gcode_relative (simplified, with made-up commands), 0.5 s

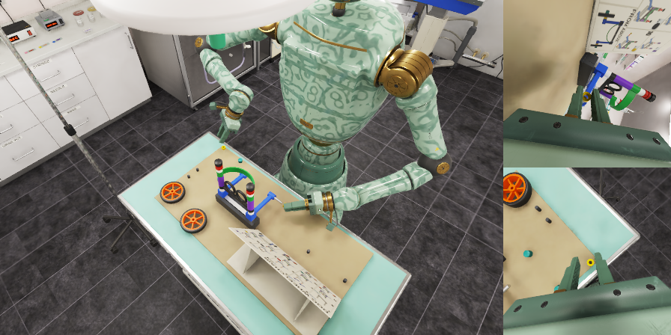R 354 -274 79, 40 -23 -88, -50 -87 0, 28. L 423 139 65, 68 -70 -22, 30 -1 95, 16. Base. Camera 878 424 958, -44 -44 -78, -69 73 -2

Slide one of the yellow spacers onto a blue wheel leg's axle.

T2 G91 G1 X0.1 Y-12.9 Z0.1 A-0.4 B0.3 C0.5 S0.0
